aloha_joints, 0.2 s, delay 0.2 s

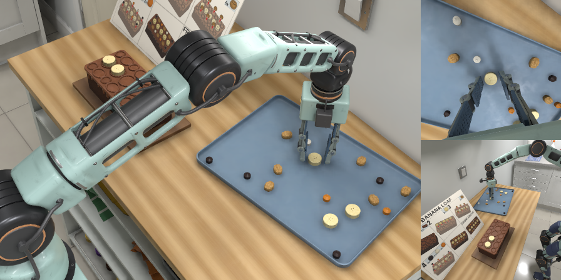R joints 5 63 11 56 -12 61 -39, 691 3 32, 0 -1 -100, 71 -70 1, 41. Torso joints 403. Base. Camera -61 -625 1066, 41 56 -72, 81 -59 0
[0.081, 1.107, 0.194, 0.973, -0.203, 1.073, -0.688, 0.30, 0.403, 0.000, 0.000, 0.000]

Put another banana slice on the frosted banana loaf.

[0.081, 1.108, 0.193, 0.972, -0.203, 1.073, -0.688, 0.18, 0.403, 0.000, 0.000, 0.000]
